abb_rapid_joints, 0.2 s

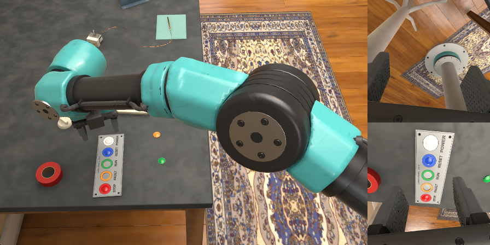R joints -23 74 49 -20 67 51, 793 46 113, 1 0 -100, -32 -95 -1, 60. L joints 1 33 92 -24 56 13, 652 348 241, 0 0 -100, 0 -100 0, 94. Camera 285 177 764, 49 -36 -80, -61 -79 -2
T_ROB_R: MoveAbsJ [-22.9,73.6,48.5,-20.2,66.8,51.0], vmax, fine, tool0;
T_ROB_R: g_MoveTo 59.8;
T_ROB_L: MoveAbsJ [0.7,33.4,92.5,-24.3,56.3,13.3], vmax, fine, tool0;
T_ROB_L: g_MoveTo 94.0;

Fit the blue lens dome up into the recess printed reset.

Stop;
